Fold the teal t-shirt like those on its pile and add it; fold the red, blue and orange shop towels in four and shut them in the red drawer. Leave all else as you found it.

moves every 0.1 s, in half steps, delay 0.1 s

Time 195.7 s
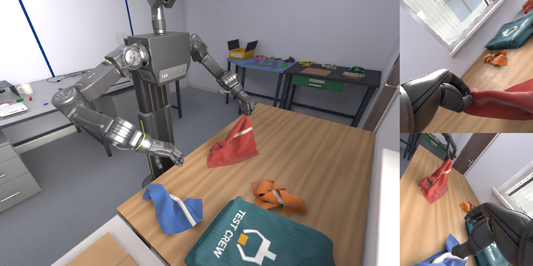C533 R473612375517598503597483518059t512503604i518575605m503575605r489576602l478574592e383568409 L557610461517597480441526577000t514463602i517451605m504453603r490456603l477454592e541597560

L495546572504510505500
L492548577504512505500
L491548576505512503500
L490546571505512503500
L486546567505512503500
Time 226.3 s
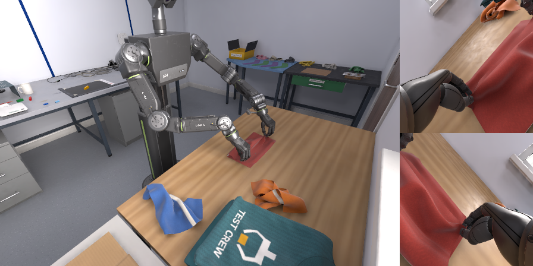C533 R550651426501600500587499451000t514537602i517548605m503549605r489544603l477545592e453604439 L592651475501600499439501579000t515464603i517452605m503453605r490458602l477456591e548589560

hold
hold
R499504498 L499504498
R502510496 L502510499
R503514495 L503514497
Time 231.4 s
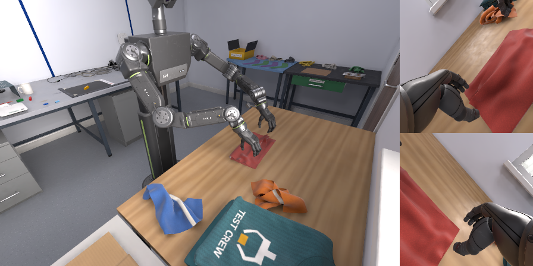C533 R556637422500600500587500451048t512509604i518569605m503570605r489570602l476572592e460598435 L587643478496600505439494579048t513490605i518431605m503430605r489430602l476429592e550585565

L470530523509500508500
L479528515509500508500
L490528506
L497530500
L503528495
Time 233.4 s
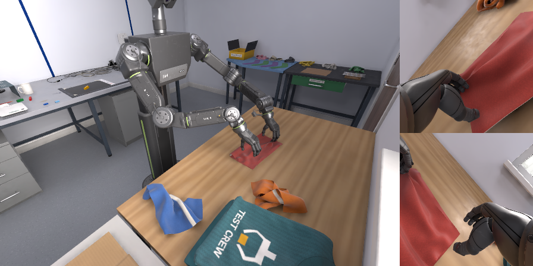C533 R556637422500600500587500451048t512509604i518569605m503570605r489570602l476572592e460598435 L595653471490599510439486578048t513490605i518431605m503430605r489430602l476429592e550588549

L514488486496500495500
L512476487492500491500
L511456488489500491500
L511442491488500489500
L509428492488500489500e515480524
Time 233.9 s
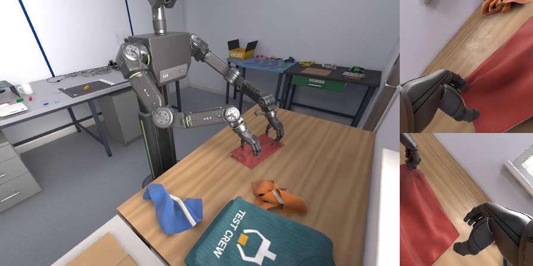C533 R556637422500600500587500451048t512509604i518569605m503570605r489570602l476572592e460598435 L599649468495600506439492579048t513490605i518430605m503430605r489430602l476429592e550587547

L508426494489500491500
L505444496492500494500
hold
L499490498
hold
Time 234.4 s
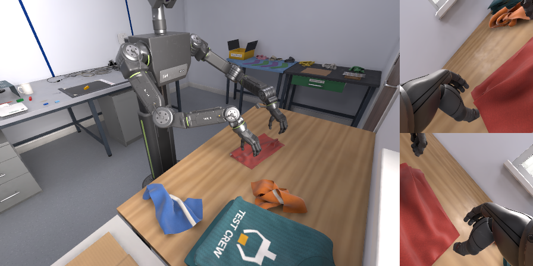C533 R556637422500600500587500451048t512509604i518569605m503570605r489570602l476572592e460598435 L601637467500600500439500579048t513490605i518430605m503430605r489430602l476429592e553583551

hold
hold
L483508489499502498500t500501500i500499500m500499500r500499500l501499500
L467518476t500502500r500498500l501498500
L456524469499502498500
L455526468499502498500t500502500i500499500m500499500l500499500
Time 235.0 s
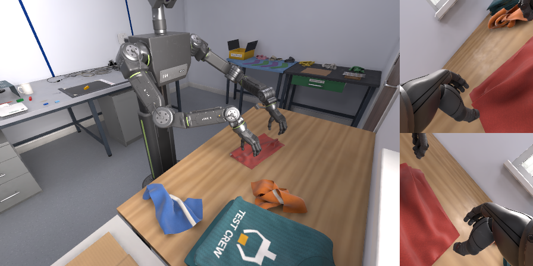C533 R556637422500600500587500451048t512509604i518569605m503570605r489570602l476572592e460598435 L599639465500600499439501579049t513491605i518430605m503430605r489430602l477427592e552584551

L459526469499504498500r500499500
L464526476i500498500m500498500r500499500l500499500
L472524482499504498500t500501500
L480524488i500499500
L488524495499502498500
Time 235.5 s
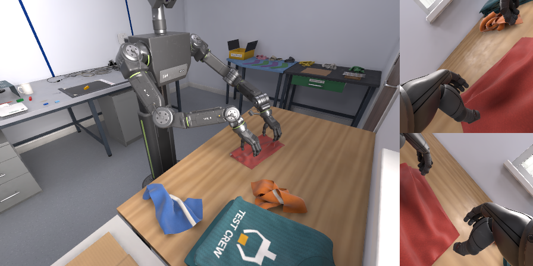C533 R556637422500600500587500451048t512509604i518569605m503570605r489570602l476572592e460598435 L591645459501600499441502581052t513493605i518428605m503428605r489428602l477426592e549588547

L493526498
L496528501
L496528501
L496526501
L496524501
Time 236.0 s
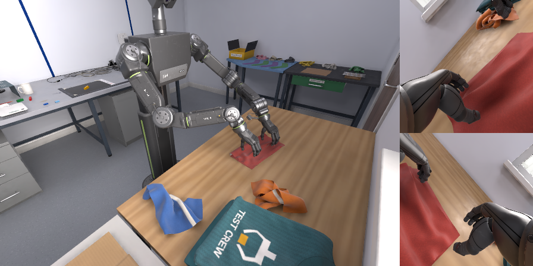C533 R556637422500600500587500451048t512509604i518569605m503570605r489570602l476572592e460598435 L590651458501600498442502581053t513493605i518428605m503428605r489428602l477426592e547591545

L498518501
L498512501
hold
L497502500t500502500i500498500m500498500r500498500l500498500
Lt500503500
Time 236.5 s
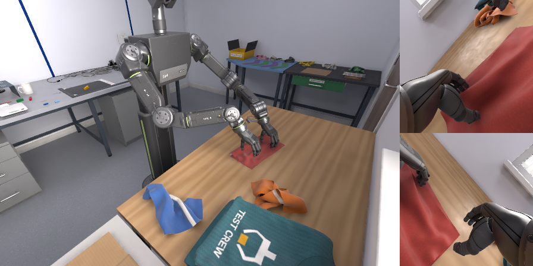C533 R556637422500600500587500451048t512509604i518569605m503570605r489570602l476572592e460598435 L590654458501600498442502581053t512493605i518428605m503428605r489428602l477426592e546592544

Lt500504500i500498500m500498500r500497500
L499500498t501505500i500497500m500498500r500497500l500498499
L500500497t501505499m500498500
L502500496t501507499i500497500m500496500r500497500l500497499
L503500495l500499500
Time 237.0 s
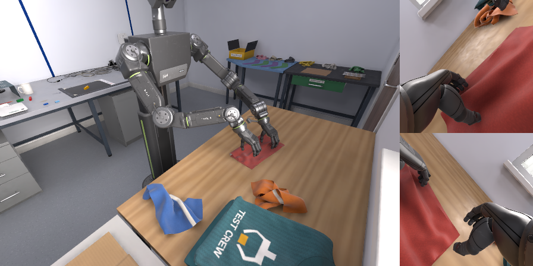C533 R556637422500600500587500451048t512509604i518569605m503570605r489570602l476572592e460598435 L590655458501600498442502581060t512497604i518424605m503425605r489424602l477423591e546592544

L503500495t500508500i500496500m500495500r500496500l500497499
L503500495t500505500i500498500r500498500l500499500
L503500495t500506500i500496500m501494501r500496500l500497499
L503500495t500505499m501495500
L502500496t500506499i500495500m501493500r500496500l500497498
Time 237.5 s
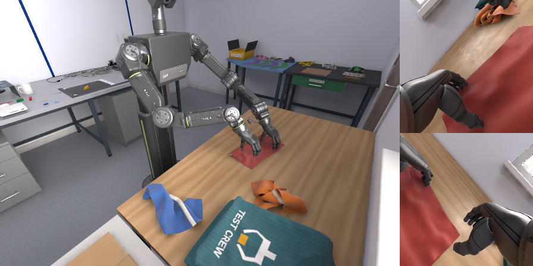C533 R556637422500600500587500451048t512509604i518569605m503570605r489570602l476572592e460598435 L591655456501600498442502581073t513505604i518420605m503419605r489420602l477419589e546591542

L502500496t500505499m500493500r500496500l500497498
Lt500504499i500497500m500492500r500496500l499496498
L500500497l499496498
Li500502501m499498500r500501500l499498499
L499498498t500491502i499506501m499503500r500506500l500503501
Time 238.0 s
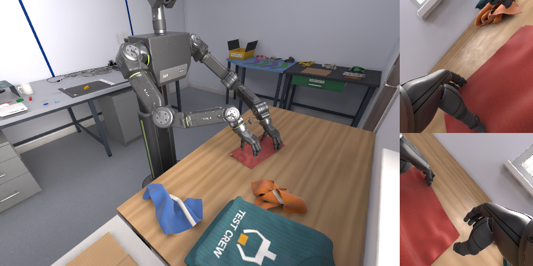C533 R556637422500600500587500451048t512509604i518569605m503570605r489570602l476572592e460598435 L592655456502600498442502581081t513511603i518414605m504412605r489413602l477416588e546591541

L497494500t500483504i499510502m500506500
L498488501t500481504i500510501m500508500r500506500l500502501
L501478504t500490502i500506500m500505500r500504500l500501500
L502466506t500499500i500501499m500502500r500503500
L505450509t500513497i500489498m500494500r500493500l499493497
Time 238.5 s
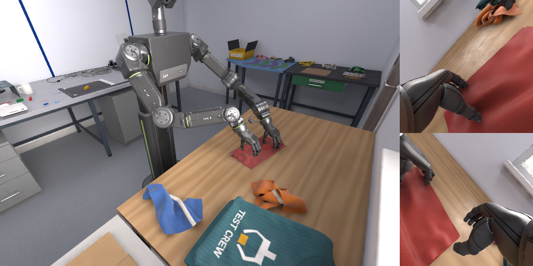C533 R556637422500600500587500451048t512509604i518569605m503570605r489570602l476572592e460598435 L592653455502600498442502581060t513495607i517425607m504419605r489421602l477421590e547591541

L506440510i500491499l500494498
L506428510r500493499l500496498
L507426512i500497500l500498499e524472522
L505444509r500499500e518476516
hold
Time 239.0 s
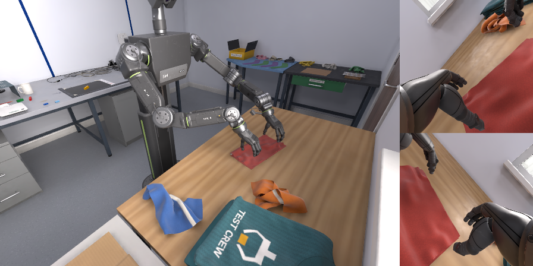C533 R556637422500600500587500451048t512509604i518569605m503570605r489570602l476572592e460598435 L594639458502600498442503581081t513507604i517414605m504414605r489414602l477415587e551586547

hold
L497496500
hold
hold
R494498505500490500500 L491492518495500497500t500497501i500499500r500502500l500501501
R489498509500480500500 L485488538492502494500t500492502i500502501m500501500r500503500l500502501
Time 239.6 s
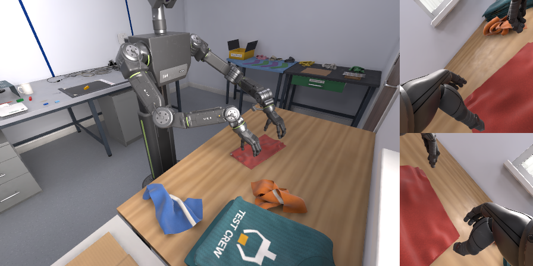C533 R556637422500600500587500451048t512509604i518569605m503570605r489570602l476572592e460598435 L594637458502600498442502581081t513507604i517414605m504414605r489414602l477414587e552585547

R485498513499472498500 L480484554489504493500t500497500i500501500m500502500r500502500
R483498514499468498500 L478482558489504493500t500498500i500503500m500505500r500503500l500502501
R482498513500468500500 L479482556489504493500i500503500
R483498511500468500500 L479484556491504495500t500497500i500501500m500501500r500503500l500503501
R483500511500468500500 L481484555492504494500t500499500i500501500m500502500l500499500
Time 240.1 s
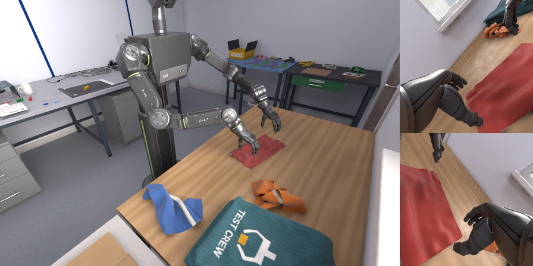C533 R553637425500600499595500470048t512509604i518569605m503570605r489570602l476572592e455598431 L591634469507599490444512582072t513502605i517418606m504418605r489418602l477418589e550585565

R485500513502468499500 L479486556492502494500m500501500r500503500l500502501
R485498513502468499500 L479484556489502493500t500494501i500504501m500503500l500502501
R485498513501468502500l500499500 L479484556489504493500t500497500i500503500m500504500r500504500l500502501
R483498511500468500500 L479484556489504493500i500503500m500504500l500502501
R485498513500468500500t500501500 L479484556491504492500t500500499m500504500r500503500l500502501
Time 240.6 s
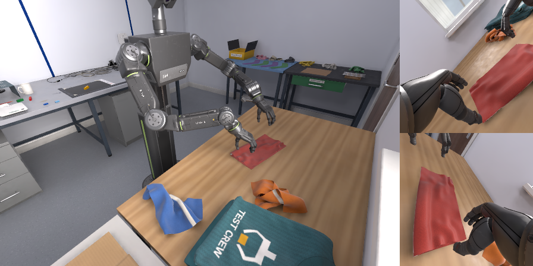C533 R551637427500600500600500491048t512509604i518569605m503570605r489570602l477572592e453598428 L588631479511598484446520582064t513498605i517421606m504421605r489422602l477420590e548582577

R485498513502468499500 L479484556491504492500t500499499i500502499l500503501
R482498513500468500500 L479484556489504493500t500497500i500503500m500504500r500503500l500504501
R482500513501468502500 L479484556489504493500t500497500i500503500
R482500513501468502500m500499500r500499500 L479484556489504493500t500496500i500501500m500501500r500503500l500503501
R483500511500468500500 L479484556489504493500t500491500i500504500m500502500
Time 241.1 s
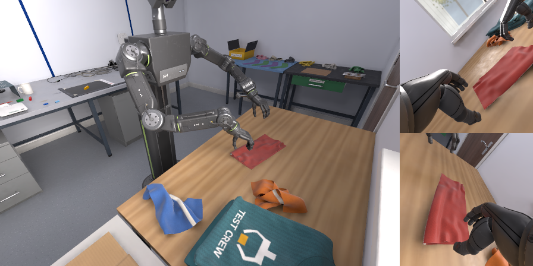C533 R548637430500600499599500515047t513510604i518569605m503570605r489570602l476571592e451597425 L584628491516596476450529581057t513495605i517425606m504427605r489426602l477425591e544575591

R485498513502468499500 L479484556491502495500t500497500m500503500r500503500l500503500
R485498513502468499500 L479484556492502494500i500504500
R485498513500468500500 L478484555491504492500t500497500i500501500r500503500l500503500
R485498513500468500500 L478484555491504492500t500499500i500501500m500502500
R483498511500470500500 L478486552489504493500t500498500i500501500l500501500
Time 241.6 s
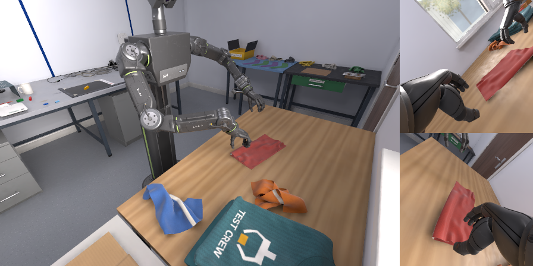C533 R545637433500600500592500538046t513510604i518569605m503569605r489569602l476571592e450595423 L581624503520593468453537580048t513490605i517429606m504430605r489430602l477429592e539567603

L484490537t500491499i500505500m500503500
R493500504500490500500 L491494521t500499500i501500500m500501500
Lt500503500i500501500
hold
Li500501500
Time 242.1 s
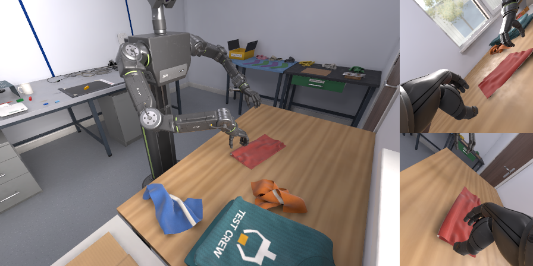C533 R543637434500600500586500550046t513510604i518569605m503569605r489569602l476571592e450594422 L578622510522590464456543579044t513488605i518431606m504432605r489431602l477430592e533563608

hold
B504502504
B514509515
B526518529
B535524539
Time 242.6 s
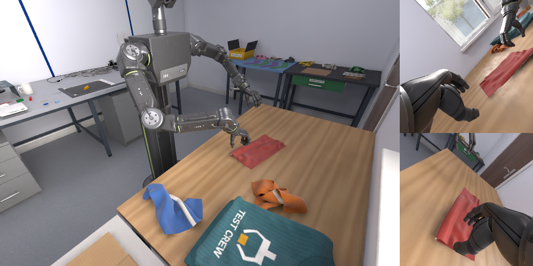C533 R547637436501600500585499552046t513510604i518569605m503569605r489569602l476571592e455594422 L580622512523590464454543578045t513489605i518432606m504432605r489431602l477430592e535563610

B537525541
B531521534
B518512521
hold
hold
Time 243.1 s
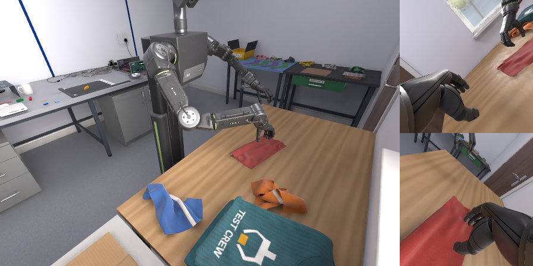C533 R579638449499600500578501562046t513510604i518569605m503569605r489569602l476571592e486594423 L603624528526591467444542572045t513489605i518432606m504432605r489431602l477430592e542563619

R489496497502500499500
hold
hold
hold
hold
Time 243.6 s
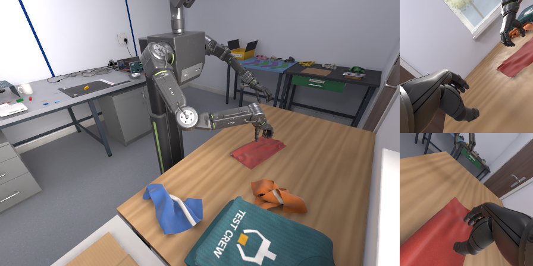C533 R577638448500600500578500562046t513510604i518569605m503569605r489569602l476571592e486594423 L600623528527591467445542572045t513489605i518432606m504432605r489431602l477430592e542563619

hold
hold
R500498500
hold
hold
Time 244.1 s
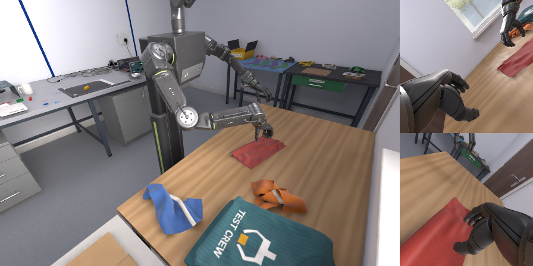C533 R576637448500600500578500562046t513510604i518569605m503569605r489569602l476571592e486594423 L600622528527591467445542572045t513489605i518432606m504432605r489431602l477430592e542563619

R496520500
R493542500
R492558503
R494556501
R497550502
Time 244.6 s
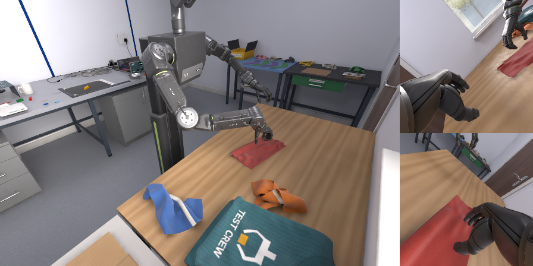C533 R576644449500600500578500562046t513510604i518569605m503569605r489569602l476571592e486596425 L600622528527591467445542572045t513489605i518432606m504432605r489431602l477430592e542563619

R496544500
R496538500
R496532500
R497524499
R497518499
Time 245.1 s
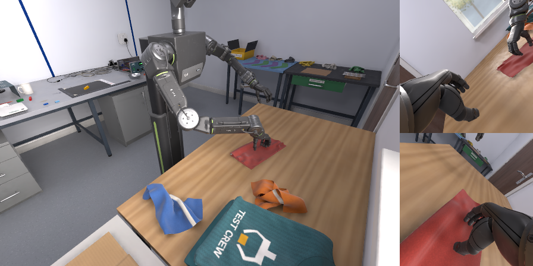C533 R576653449500600500578500562046t513510604i518569605m503569605r489569602l476571592e486598428 L600622528527591467445542572045t513489605i518432606m504432605r489431602l477430592e542563619

R497510499
hold
R497502499
Rt500504500i500498500m500499500r500495500l500495500
Rt501512499i500494500m500497500r500494500l500494500
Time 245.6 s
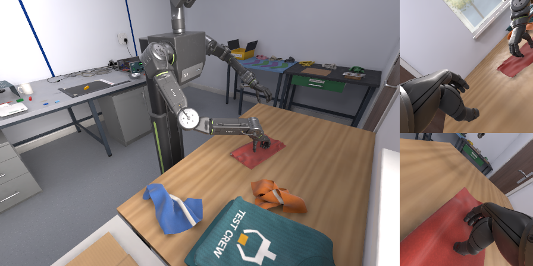C533 R576655449500600500578500562046t512510604i518569605m503569605r489568602l476570592e486598428 L600622528527591467445542572045t513489605i518432606m504432605r489431602l477430592e542563619

Rt501520497i500490499m500495499
Rt502522496i500488499m500494499r500497500l500497500
Rt501516496i500489498m500493499r500496500l500495500
Rt500505499i500494499m500495500r500494500l500494500
Rt500499501
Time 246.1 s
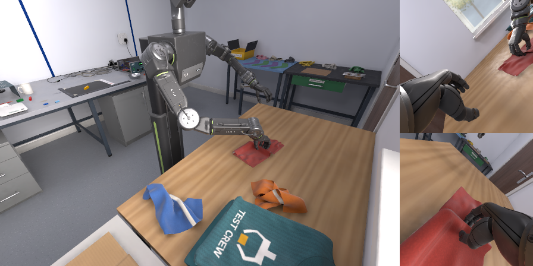C533 R576655449500600500578500562013t514533601i518556604m503560604r489561602l476562592e486598429 L600623528527591467445542572045t513489605i518432606m504432605r489431602l477430592e542563619

Rt499492503i500502501m500500501r501500500l501500500
Rt499486503i500506501m500503501r500504500l501504500
Rt499486502i500506501m500503501r500505500l500505500
Rt499488501i500506501m500503501
Rt500490501i500505501m500502501
